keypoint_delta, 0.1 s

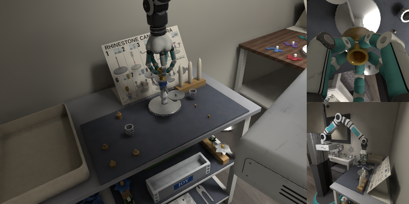R -7 395 762, 0 100 0, 69 0 -72, 30, tips 0 -23 146, 19 -12 146, 13 18 146, -11 21 146, -21 -10 146. Base. Camera 1437, -6 59 81, 99 10 0

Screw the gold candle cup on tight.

R501500500509500490490500508t500499500i501500500m500501500r499500500l499500500 B500500500
